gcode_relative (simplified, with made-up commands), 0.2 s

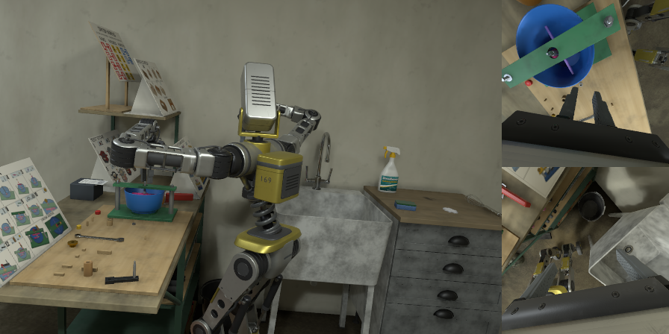R 308 -349 298, 0 0 -100, 0 -100 0, 110. L 396 220 189, 0 -1 -100, -100 6 0, 28. Base. Camera -757 1244 580, 54 -82 -20, -82 -56 9

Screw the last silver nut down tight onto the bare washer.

T2 G91 G1 X1.8 Y13.5 Z-12.5 A0.1 B0.0 C14.2 S27.8
